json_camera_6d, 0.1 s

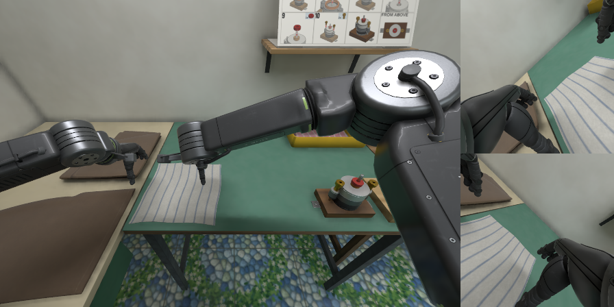R -76 44 515, 0 73 68, -2 -68 73, 81, tips 13 -9 104, 18 88 104, 3 88 105, -11 89 102, -23 85 87. L -274 43 515, 0 73 68, 2 68 -73, 81, tips 13 9 104, 18 -88 104, 3 -88 105, -11 -89 103, -24 -87 86. Base. Head 0 40. Camera 477, 0 -76 -65
{"right": {"position": [-0.076, 0.044, 0.515], "rotation": [-1.000, 0.013, -0.015, -0.019, -0.684, 0.730], "gripper": 0.081, "thumb": [0.013, -0.009, 0.104], "index": [0.018, 0.088, 0.104], "middle": [0.003, 0.088, 0.105], "ring": [-0.011, 0.089, 0.102], "little": [-0.023, 0.085, 0.087]}, "left": {"position": [-0.274, 0.043, 0.515], "rotation": [1.000, -0.014, 0.014, 0.020, 0.684, -0.729], "gripper": 0.081, "thumb": [0.013, 0.009, 0.104], "index": [0.018, -0.088, 0.104], "middle": [0.003, -0.088, 0.105], "ring": [-0.011, -0.089, 0.103], "little": [-0.024, -0.087, 0.086]}, "base": [0.000, 0.000, 0.000], "head": [0.000, 0.699]}

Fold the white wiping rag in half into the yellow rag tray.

{"right": {"position": [-0.069, 0.062, 0.536], "rotation": [-1.000, 0.002, -0.001, -0.002, -0.670, 0.742], "gripper": 0.081, "thumb": [0.013, -0.009, 0.104], "index": [0.018, 0.088, 0.105], "middle": [0.003, 0.089, 0.105], "ring": [-0.011, 0.089, 0.102], "little": [-0.024, 0.087, 0.086]}, "left": {"position": [-0.266, 0.059, 0.538], "rotation": [1.000, -0.003, 0.000, 0.002, 0.671, -0.742], "gripper": 0.081, "thumb": [0.013, 0.009, 0.104], "index": [0.018, -0.087, 0.105], "middle": [0.003, -0.089, 0.105], "ring": [-0.011, -0.089, 0.103], "little": [-0.024, -0.087, 0.087]}, "base": [0.000, 0.000, 0.000], "head": [-0.002, 0.699]}
